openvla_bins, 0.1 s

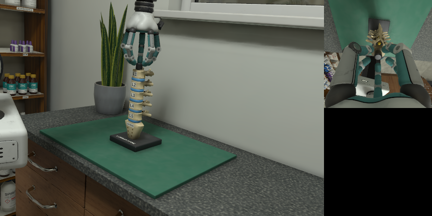R -72 -153 969, -10 97 24, 3 25 -97, 42, tips 0 -29 147, 27 -9 147, 17 24 147, -17 23 147, -27 -9 147. Base. Camera 391, 10 -96 -24

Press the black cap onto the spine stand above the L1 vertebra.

126 123 125 129 128 128 68 128 128 128 128 128 128 128 128 128 128 128 128 128 128 128 128 128 128
